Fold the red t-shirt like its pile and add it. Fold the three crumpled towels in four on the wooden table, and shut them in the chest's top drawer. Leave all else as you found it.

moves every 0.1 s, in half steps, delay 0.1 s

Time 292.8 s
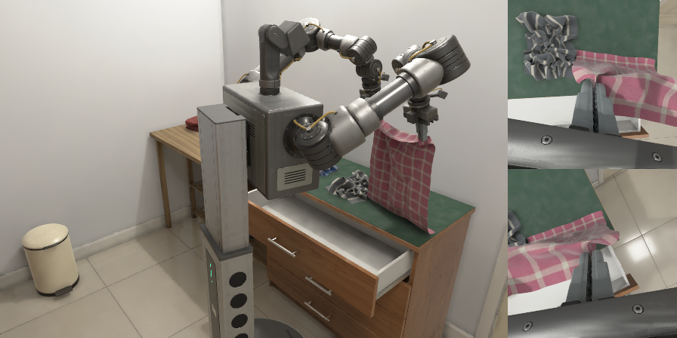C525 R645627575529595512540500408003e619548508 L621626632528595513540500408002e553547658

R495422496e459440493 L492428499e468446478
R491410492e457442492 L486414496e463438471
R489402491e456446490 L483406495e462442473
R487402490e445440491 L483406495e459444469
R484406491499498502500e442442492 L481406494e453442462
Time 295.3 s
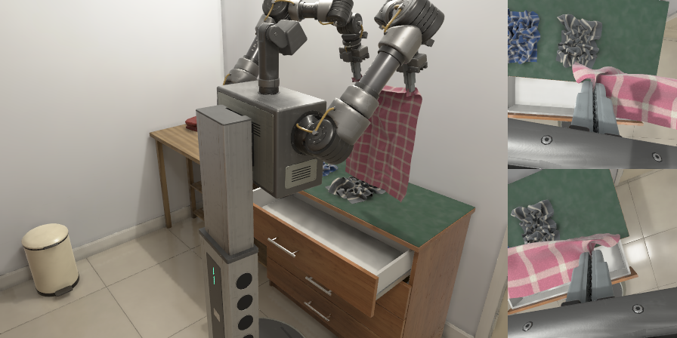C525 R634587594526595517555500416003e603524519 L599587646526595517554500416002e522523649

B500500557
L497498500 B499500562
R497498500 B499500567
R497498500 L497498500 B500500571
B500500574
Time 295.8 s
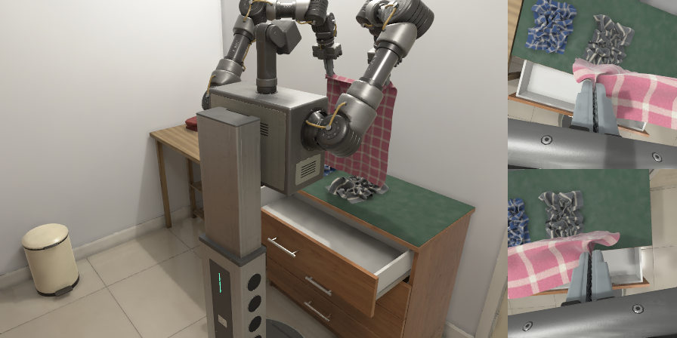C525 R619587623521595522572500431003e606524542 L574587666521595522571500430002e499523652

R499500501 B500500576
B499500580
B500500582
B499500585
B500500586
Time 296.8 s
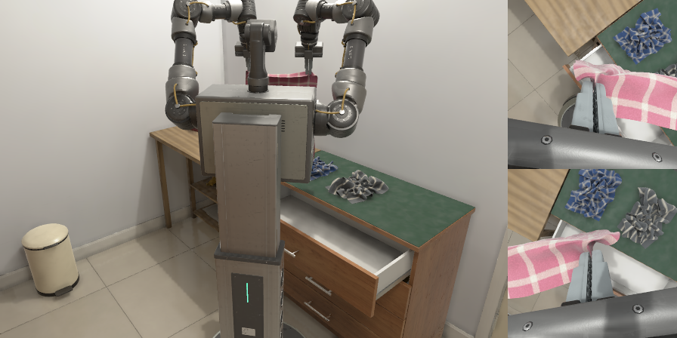C525 R552587678505595530599500485002e588524603 L490587688505595531599500484002e438523633

R500498498 B499500589
B500500588
B500500587
B500501585
B499501583
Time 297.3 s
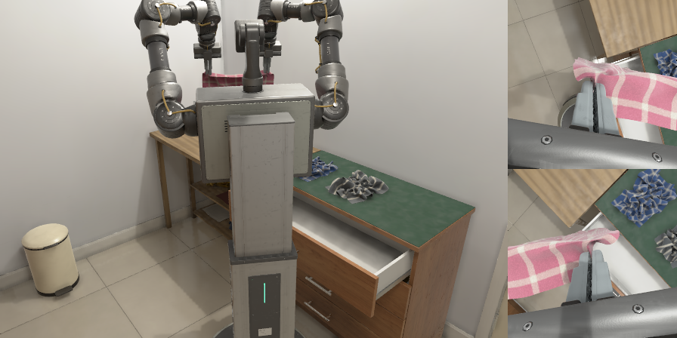C525 R508587688495595530599500516002e565524628 L446587678495595531599500516002e413523609

B499501581
B500501577
B500501575
R502500501 B500501570
L502500501 B499501565
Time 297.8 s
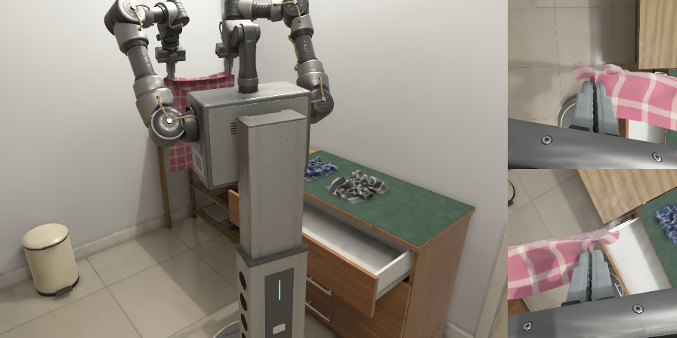C525 R467587684487595528590500543002e538524644 L410587657487595528590500543002e398523582

B500501562
B499501558
B499501553
L502500501 B499501547
R503498500 B500501543
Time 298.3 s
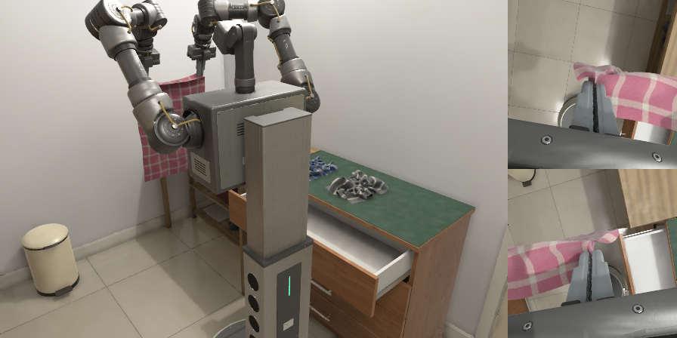C525 R438587675482595524579500561002e516524650 L389587636481595524579500561002e392523559

B500501537
R503500503 B500501531
B500501526
B499501520
L503498500500502500500 B499501514
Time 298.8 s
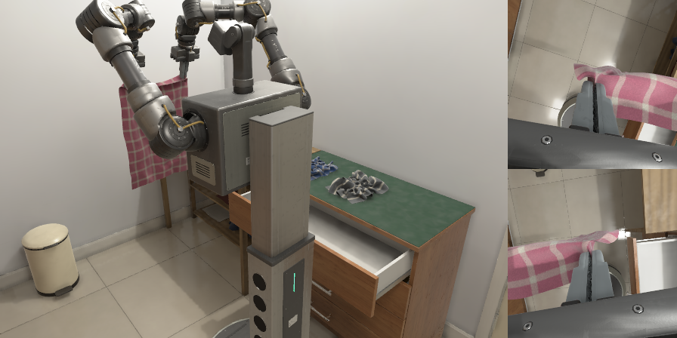C525 R423587667479595522571500570002e502524652 L378587623478595522571500570002e391523545

R504500501 L504498501 B499501508
B501501503
R501500501 B505501500
B512501499
B519501497
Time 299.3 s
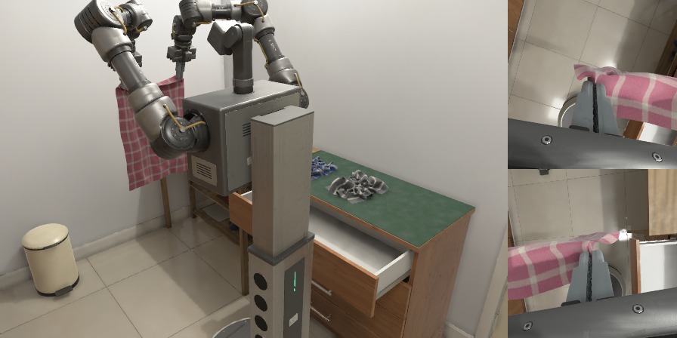C525 R420587665478595521569500572002e498524652 L376587620478595522570500572002e391523542

B527500493
B534500490
B541500490
B546499491
B552499490
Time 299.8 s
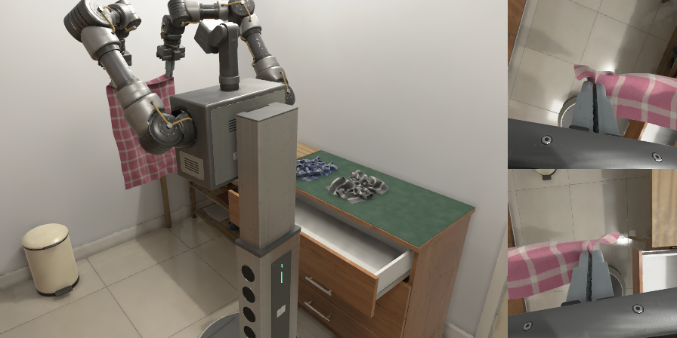C525 R406587676478595521568500573002e486524663 L363587631478595521569500572002e380523551

B556499491
B562499493
B566498493
B569498494
B571498496
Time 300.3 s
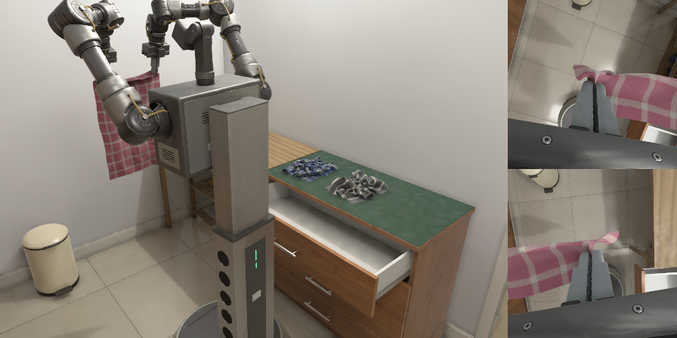C525 R385587699478595522569500572002e466524684 L342587654478595522570500571002e359523574

B573498498
B574498499
B574498501
B575499502
B574499502
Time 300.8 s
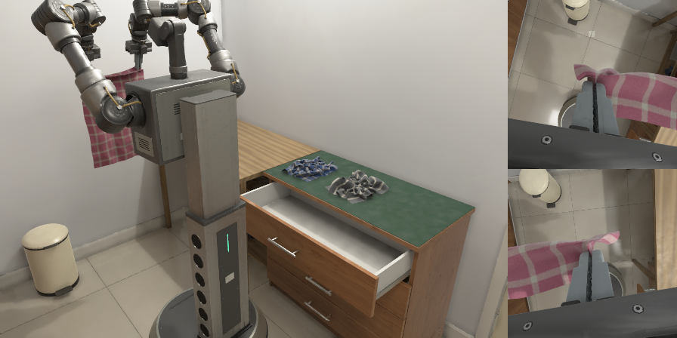C525 R360587727478595522570500571002e440524710 L316587683478595522571500571002e332523602

B571499502
B568499501
B564499502
B561499502
B556499502
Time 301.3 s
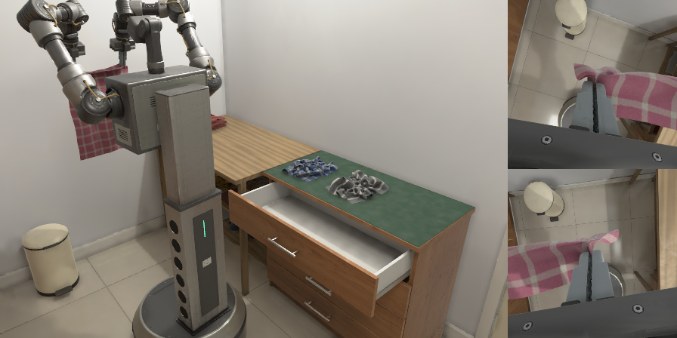C525 R334587753478595521570500571002e414524736 L290587709478595522571500571002e306523628

B551499502
B545499502
B539500502
B533500503
B526500502
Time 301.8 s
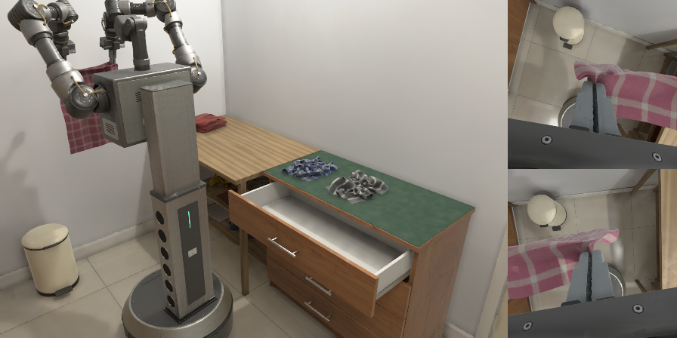C525 R316588770478595521570500571002e396524755 L272587726478595522571500571002e288523646

B519500500
B512500500
hold
B501500495
B501499488
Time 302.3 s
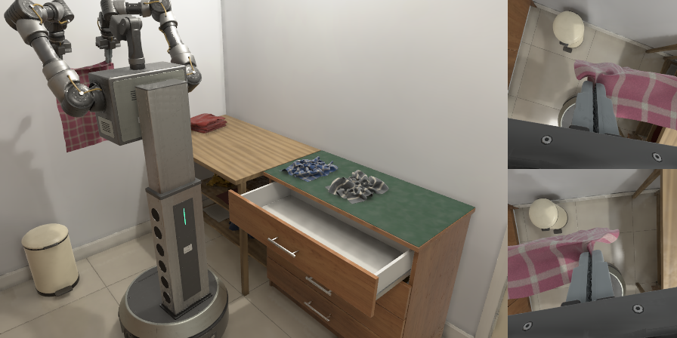C525 R311588775478595521570500572002e389524761 L267587730478595522570500571002e282523652

B503499479
R501500504 B505499473
B506499467
R502502507 L500502506 B508499461
B509499454
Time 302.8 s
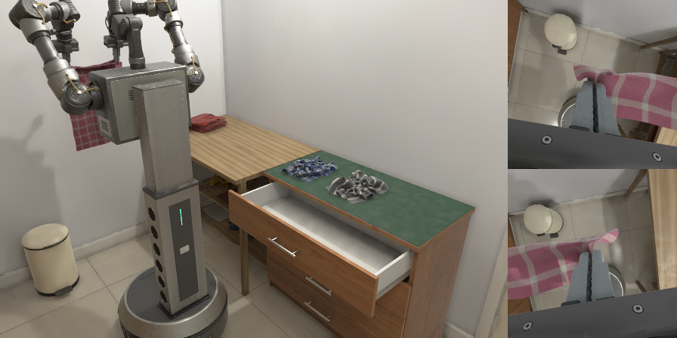C525 R321587783480595523576500565002e396524762 L273587742480595524577500564002e280523661

L503498500 B510499449
B510499444
R503500499500502500500 B511499438
L502500504 B512499434
B514499428
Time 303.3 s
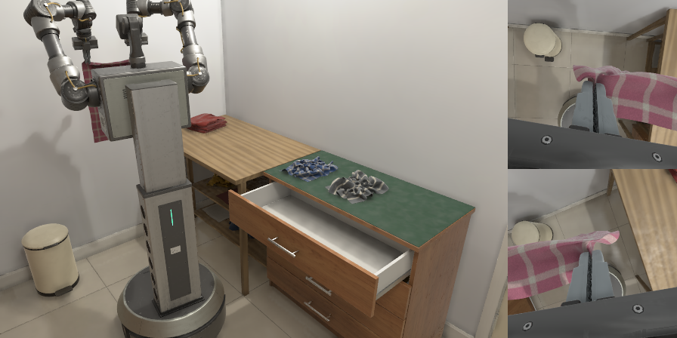C525 R345587798486595527588500548002e414524763 L290587768485595527588500548002e281523686

B515498424
B515498421
B515498419
R504498499 B515498418
B516498415
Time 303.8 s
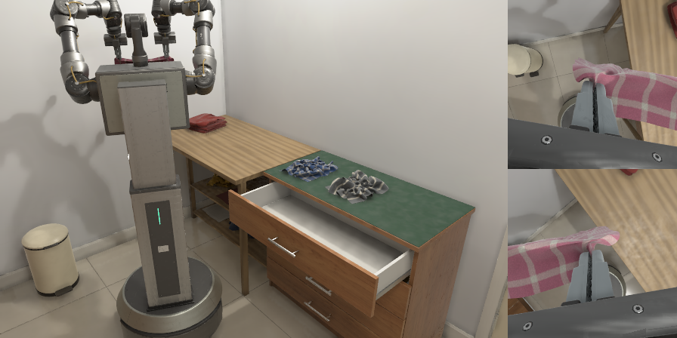C525 R383587811494595530598500521002e439524758 L322587798494595530598500521002e290523721

B516498414
B516498413
B516498413
B516498413
B515498416
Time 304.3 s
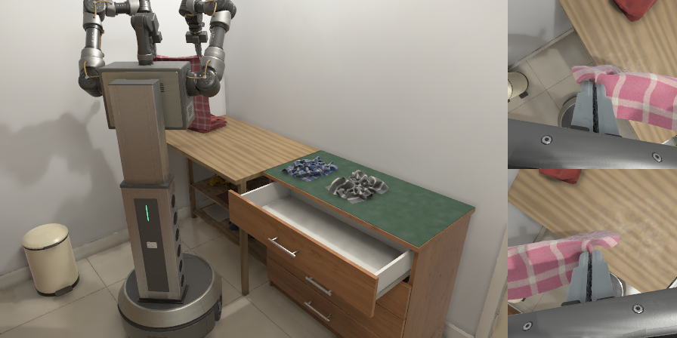C525 R428587812503595530599500489003e464524744 L366587819503595531599500489002e311523756

B515498418
B514498421
B514498424
B513498428
R497500499 B512498431
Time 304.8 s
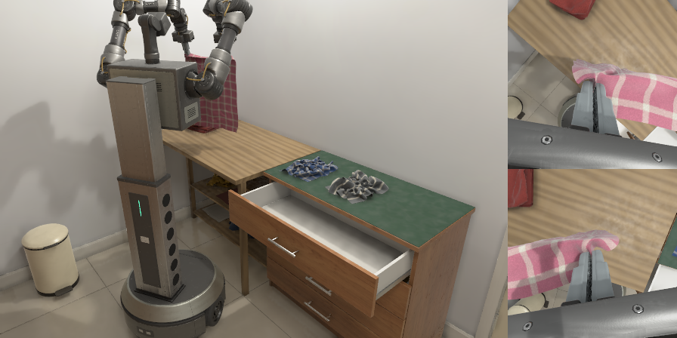C525 R468587800512595528592500461003e482524724 L410587825512595528592500461002e340523781

B511498435
B511498440
B510498446
L497500499 B508498454
B507498460
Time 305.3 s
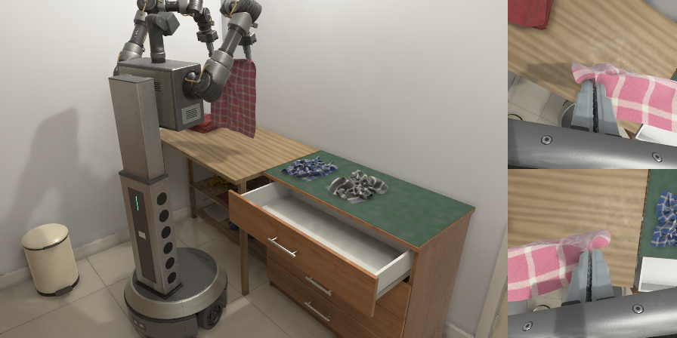C525 R494587784518595525581500442003e492524706 L443587821518595525581500442002e366523794

R496498501 B506498465
B504498472
B503498479
R497498500 B502498485
R497498503 L496498501
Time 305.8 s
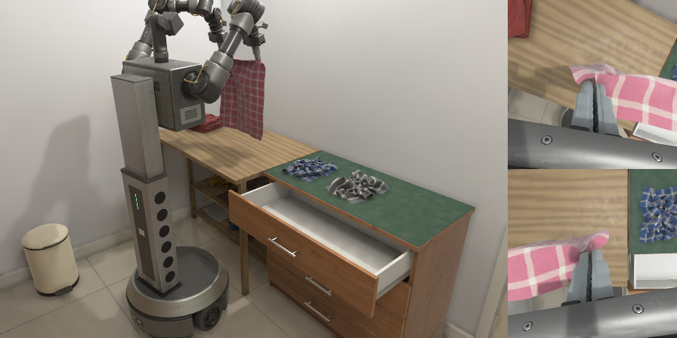C525 R505587775520595523575500434002e495524697 L458587817520595523575500433002e380523798

R497500503
hold
L497500500
hold
hold
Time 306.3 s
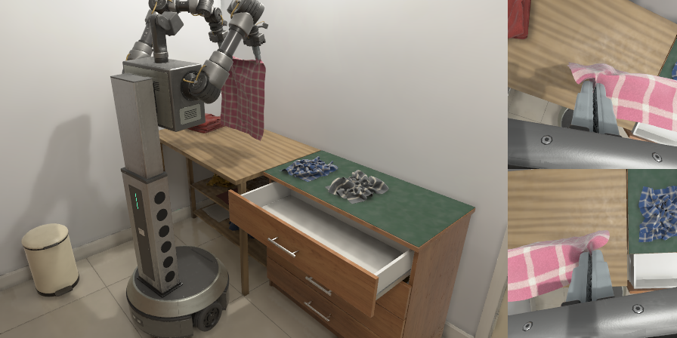C525 R505587775521595523575500433002e495524696 L458587817521595523574500433002e381523798

hold
hold
hold
B500500500
hold
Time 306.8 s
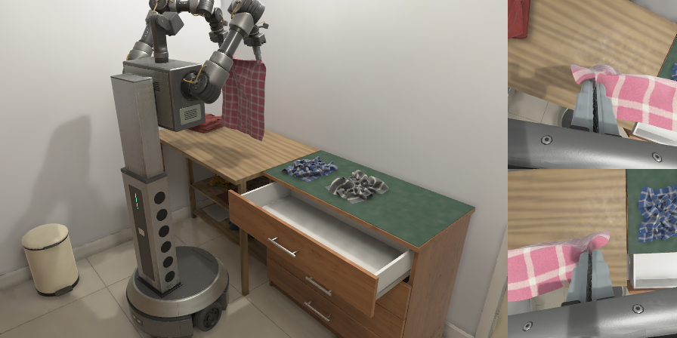C525 R505587774521595523574500433002e495524696 L458587816521595523574500433002e381523799

hold
hold
hold
hold
hold
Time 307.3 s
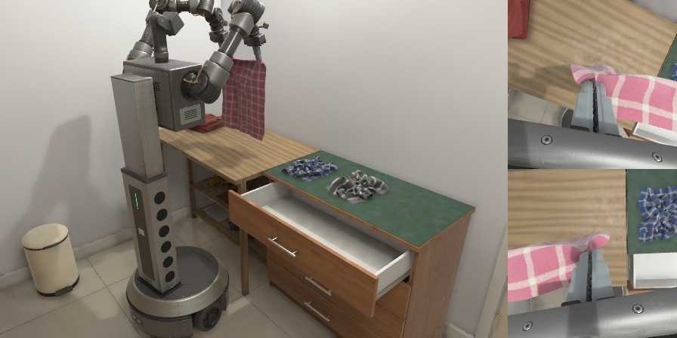C525 R505587774521595523574500433002e495524696 L458587816521595523574500433002e381523799

hold
hold
hold
hold
hold
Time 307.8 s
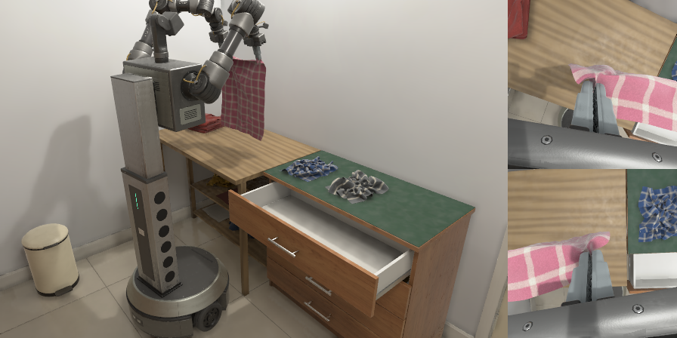C525 R505587774521595523574500433002e495524696 L458587816521595523574500433002e381523799

hold
hold
hold
hold
hold
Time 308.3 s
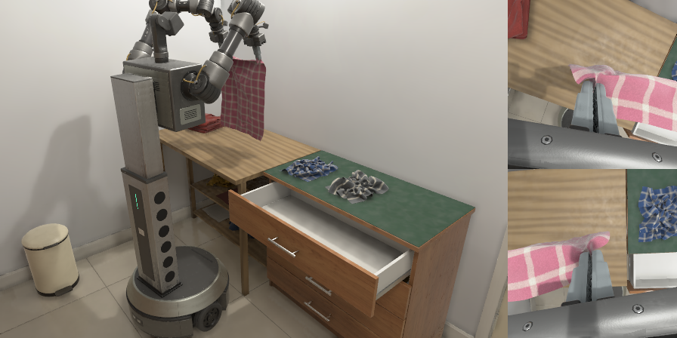C525 R505587774521595523574500433002e495524696 L458587816521595523574500433002e381523798

hold
hold
hold
R505502493500494500500 L495504483500494500500e496492490
R506504486500488500500 L490508466500488500500e494484481
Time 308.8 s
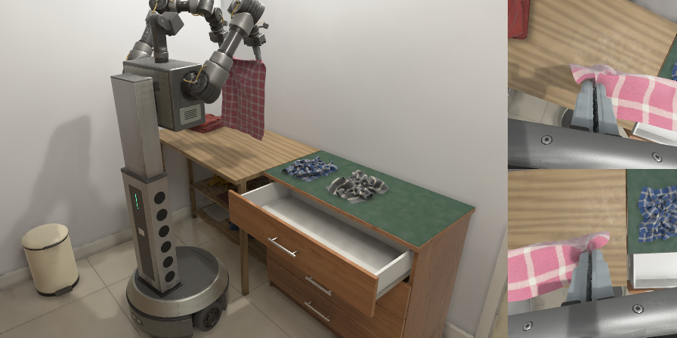C525 R505587774520595523575500433002e495524696 L458587816521595523574500433002e381523799

R511508476500484500500 L487514447500484500500e497484479
R513510472500480500500 L487516436500480500500
R515512472500478500500 L486520431500478500500
R515514475501476501500 L488520433500478500500
R515516478500478500500 L490522436499478501500
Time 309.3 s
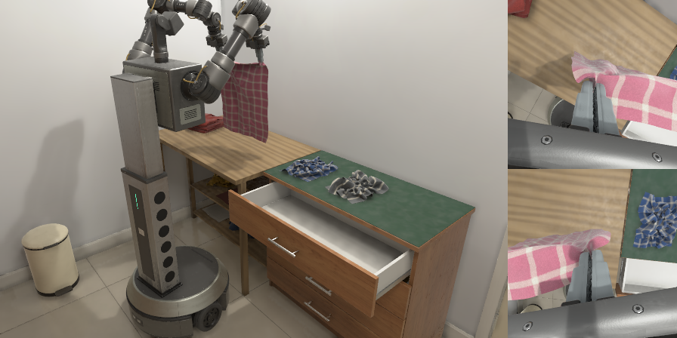C525 R508590769517595526585500447002e501525689 L455591801517595527584500446002e381520794

R515516478500478500500 L492522437499476501500e520490466
R515516478500476500500 L493522436500476500500e519486456
R514516477500476500500 L493522433500476500500e522488459
R515518478501478499500 L496524428500478500500e530496465
R517520480500478500500 L501524426500478500500e536502465
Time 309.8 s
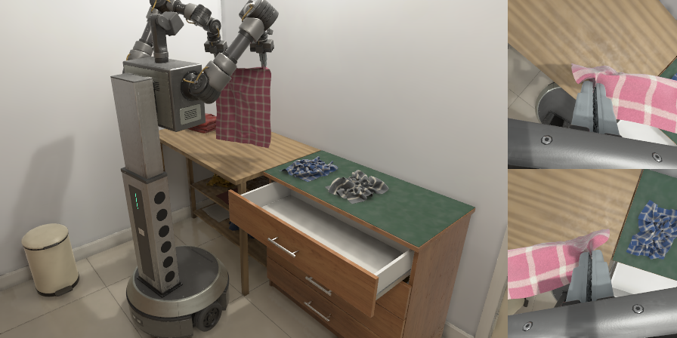C525 R512594763511595529594500465002e508528681 L453597785511595529594500465002e386518786

R518522481500476500500 L505526422499478501500e543506461
R518524481500476500500 L508526420499478501500e546506455
R519524480500478500500 L509528418500478500500e549508453
R518526478500478500500 L511528420500476500500e548512451
R514526482500478500500 L509528427499476499500
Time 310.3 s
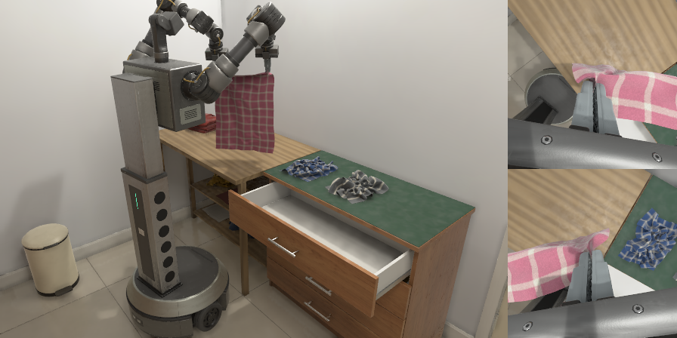C525 R517600758505595530599500485002e515532674 L455604765505595531599500484002e397519775

R512528486500478500500 L507528439497478500500
R509528492500478500500 L505530458499478501500
R506528497500478500500 L504530475500480500500
R502530511500486500500 L501532501500486500500
R499530528 L497532524
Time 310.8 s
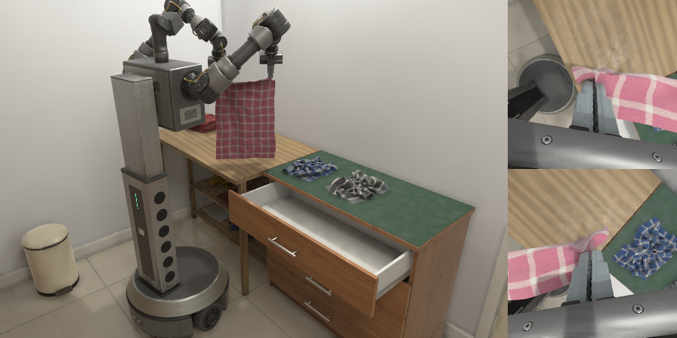C525 R519608755499595531600500504002e520537670 L457612752499595531600500503002e408524766

R496532552 L496532552
R494532571 L495532569
R494534579 L495534580
R495536578 L496536579
R497538568 L495536569
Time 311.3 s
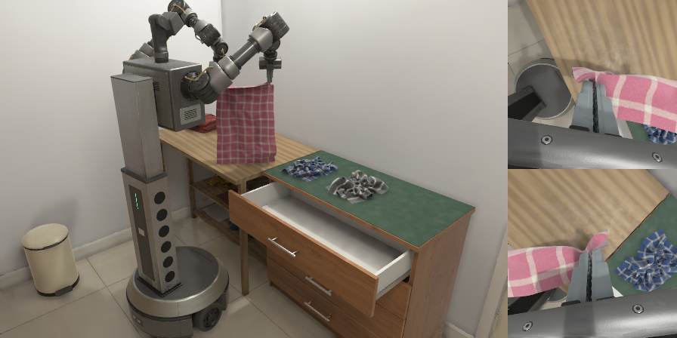C525 R518616770499595530600500505002e520541684 L456620768498595530600500504002e409528776

R497538562 L497538559e497518541
R497540557 L497540554
R497542554 L497542554
R496546552e489526553 L496546555
R496548552 L498548554
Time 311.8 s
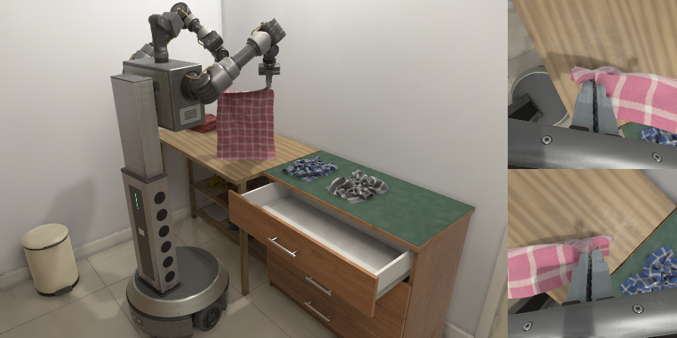C525 R518627786499595531600500505002e518548701 L455631783498595531600500504002e409534788

R498548551 L496548552
R498548551 L496548549
R498548551 L498548548
R498550551 L498550551e502544541
R499550550 L498550551
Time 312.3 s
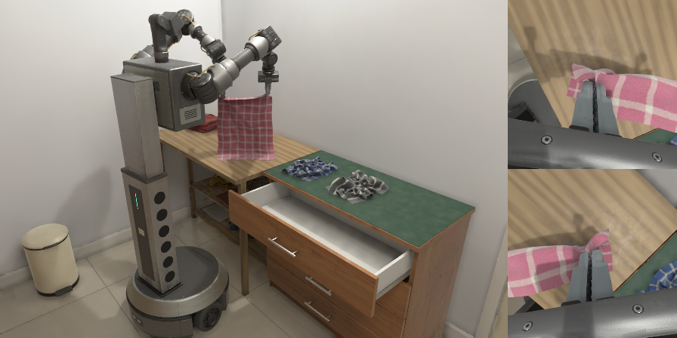C525 R517640799498595531600500505002e514557715 L455644796498595531600500504002e410543798

R496550549 L498550551
R496548549 L496546549
R496548549 L496548547
R498548548 L496550549
R496548549 L498550551
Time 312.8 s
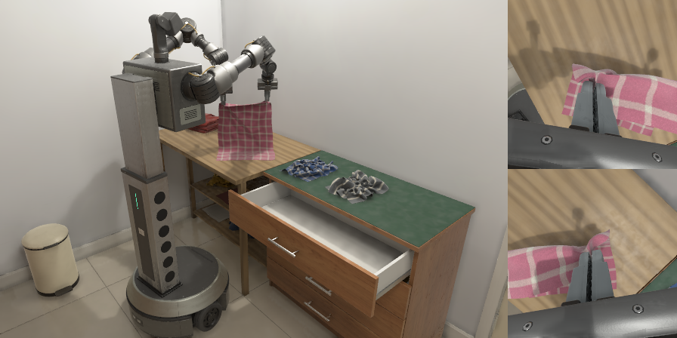C525 R517652812498595531600500505002e508569728 L454657809498595531600500504002e410553808

R496550549 L499550550
R499552550 L498550548
R499552547 L496550547e493554536
R498550545 L498548545e491554535
R498540537 L497540535e493544525
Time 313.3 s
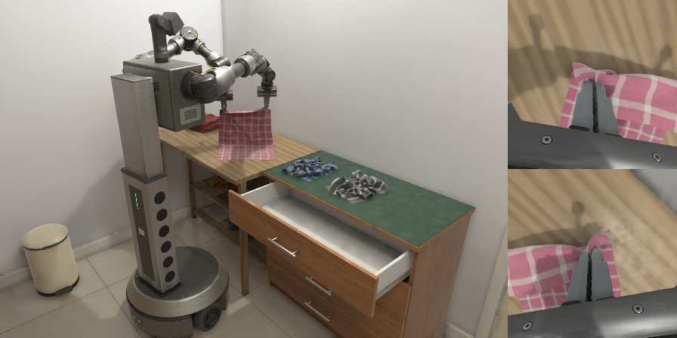C525 R516666824498595531600500505002e496585741 L453670822498595531600500504002e409565816

R497528527 L496528525e494532517
R501512513 L498512513e494518511
hold
hold
hold
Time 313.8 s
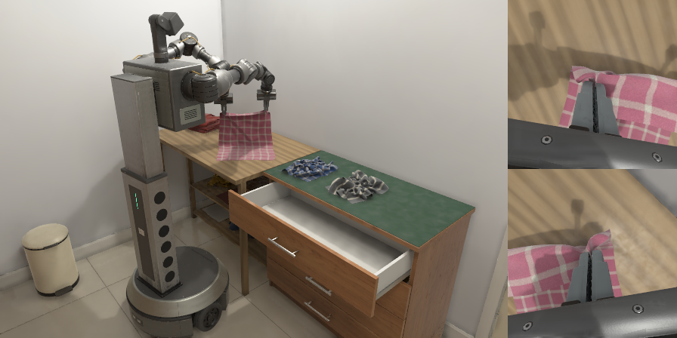C525 R516671829499595531600500505002e487598747 L453675826499595531600500504002e408572820

hold
hold
L500500500
R500498500
hold
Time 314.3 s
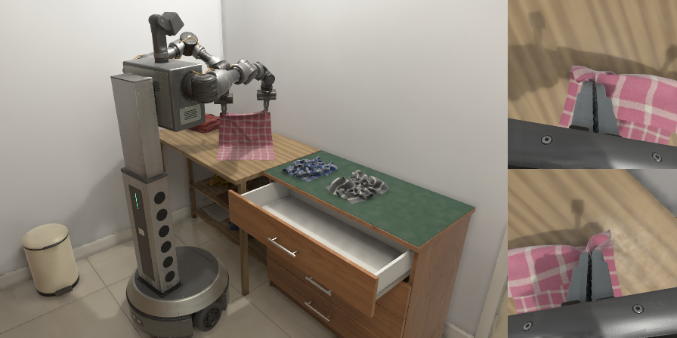C525 R516671829499595531600500505002e487597747 L453675826499595531600500504002e408572820

hold
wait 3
R500502497 L500500497
R501506483 L499504484
R500512467 L499510469
R499518452500502500500e574468460 L499516455
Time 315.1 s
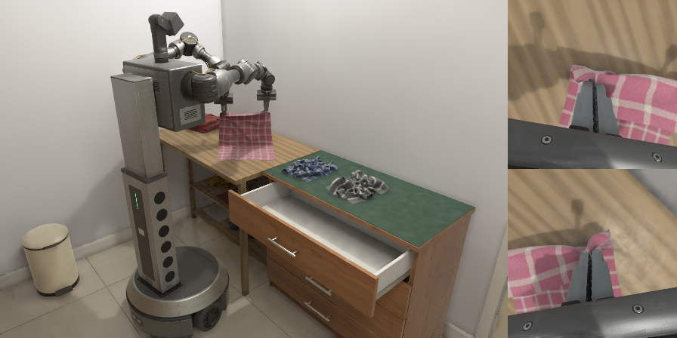C525 R516672828499595531600500505002e489596746 L453675825499595531600500504002e408572820

R499522439e577480448 L500520443
R499524436 L500524441500502500500
R499526439 L500526441
R496532442500502503500 L498528445
R497534443 L498530448500502500500
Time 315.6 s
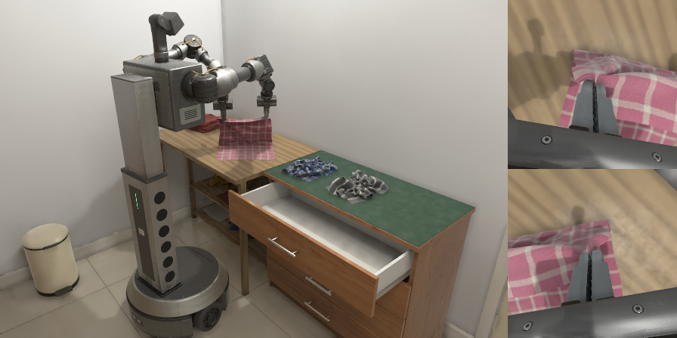C525 R516677814500595531600499504002e508591734 L453681812499595531600500503002e414576816

R498536442499502501500 L498532448
R500536443500502500500 L500536449500502500500
R500540443500502500500 L500536449500502500500
R500544446 L499538452
R498544450499502501500 L499540455500502500500
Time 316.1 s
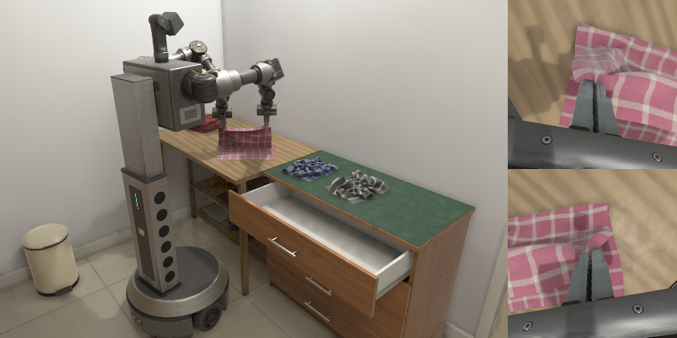C525 R515686800500595531600500501002e520593722 L453689799499595531600500502002e422583810

R499544452 L498542456
R499548452500502500500 L499544457500502500500e527534470
R499550455 L499544460500502500500
R498552459500502500500 L500548462500502500500
R499554460 L499548463
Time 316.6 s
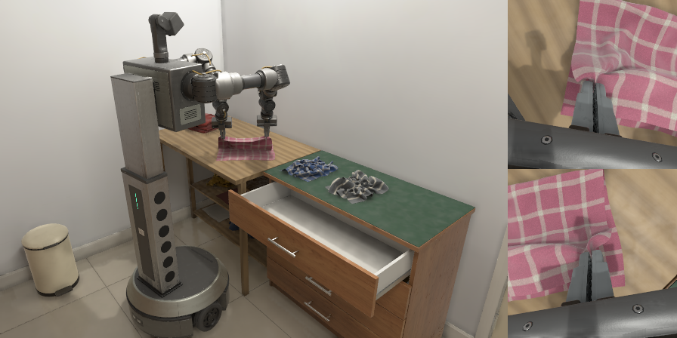C525 R515699787500595531600500500002e526600714 L453700787500595531600500500002e429593803

R499556463 L499550466500502500500e511564482
R500556462500502500500 L499552466e505570487
R499556466 L497554467e508560479
R500554467 L499552469
R500546473e502524490 L501542475
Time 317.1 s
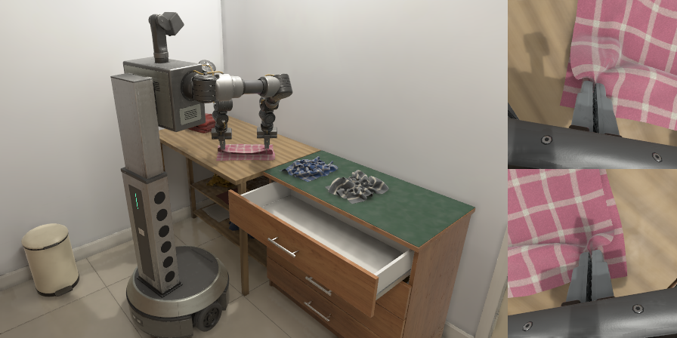C525 R515713778500595531600500498002e529609708 L452714778500595531600500499002e432608797

R499534482 L501530483
R499516493 L500516492
hold
hold
hold
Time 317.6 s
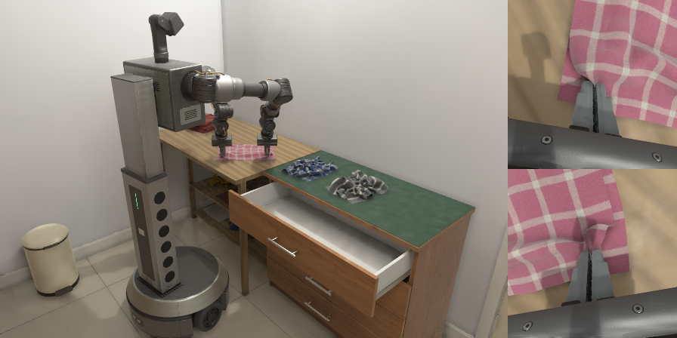C525 R515720774500595531600500498002e529613707 L453720774500595531600500499002e433614793

hold
R497504500 L500504500500502500500
R494508500 L503508500e493516507
R493512498 L506512500e491526505
R494512500 L506512500e491524505
R494512500500502500500 L504512499
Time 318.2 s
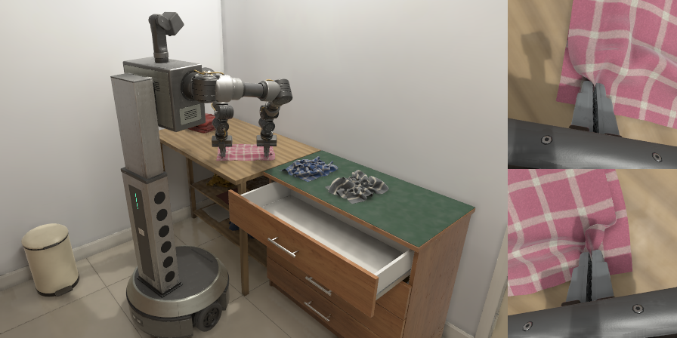C525 R514722773500595531600500498002e529614707 L453722775500595531600500498002e432617794

R494510500 L503510500
L503506500499502499500
hold
hold
hold
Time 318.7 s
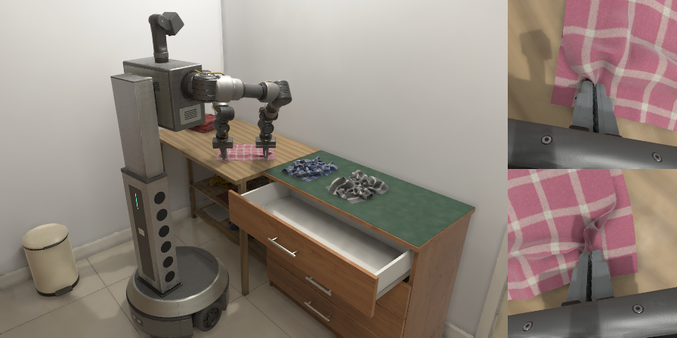C525 R513724773501595531600500498002e528616708 L454724775501595531600500497002e432619794

R501502499499500499512 L497500500500500500512
R507502499 L492500500
R511500501500500500518 L489500499500500500518
R513498499 L487500501
R511498501500500500506 L487500501501500501506
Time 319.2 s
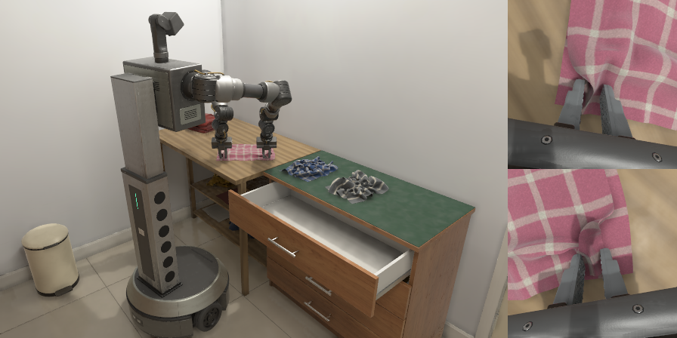C525 R515724773501595531600500497020e528616708 L452724775501595530600500497020e431619795

R511500501 L487500501
R511500501500500500506 L489500499500500500506
R513500499 L487500501
R513500499500500500506 L487500501500500500506
R510500499 L487500501
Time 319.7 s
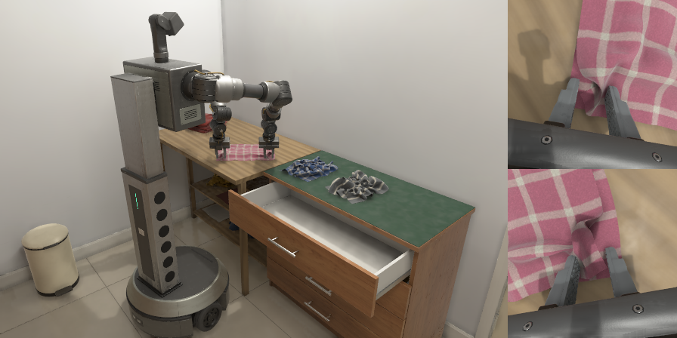C525 R518724773501595531600500497038e529616707 L449724775501595531600500497038e431619796

R507500499 L492500500
R506500500
R503500500
hold
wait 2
R498478507e505494493 L498478507500498500500
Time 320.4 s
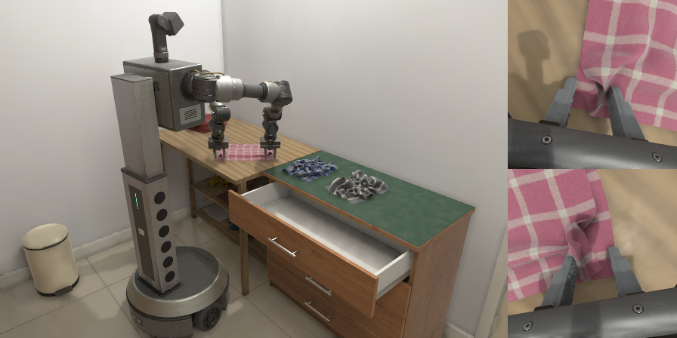C525 R520724773501595531600500498039e529616706 L448724775501595531600500497038e430620797

R498456513e508486490 L498456515
R492434515501504499500 L497434524500504500500
R484424512501508499500 L494426529500508500500
R477418513500512500500 L493420536500512500500e488410535
R473422511500512500500 L491422538500512500500e489404526
